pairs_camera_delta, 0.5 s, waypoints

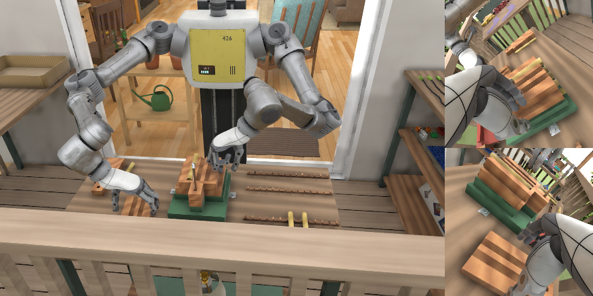R -256 169 996, 3 82 57, 100 -2 -2, 96, tips 9 -5 134, 25 107 135, 7 107 135, -11 107 131. L 14 56 1011, 5 83 55, 100 0 -9, 23, tips 15 -31 135, 26 -70 136, 7 -70 135, -11 -43 71. Base. Camera 1574, -3 -82 -57

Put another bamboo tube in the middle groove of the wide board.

R: position x=+0 y=+0 z=+0 grip=+1 thumb thumb_x=+0 thumb_y=-1 thumb_z=+0 index index_x=+0 index_y=+0 index_z=+0 middle middle_x=+0 middle_y=+0 middle_z=+0 ring ring_x=+0 ring_y=+1 ring_z=+0 | L: position x=+140 y=+112 z=-59 rotation rx=+1.3 ry=+0.9 rz=+1.7 grip=-1 thumb thumb_x=+0 thumb_y=+0 thumb_z=+0 index index_x=+0 index_y=+0 index_z=+0 middle middle_x=+0 middle_y=+0 middle_z=+0 ring ring_x=+0 ring_y=+0 ring_z=+0 | base forward=+0 left=+0 turn_left=+0.0
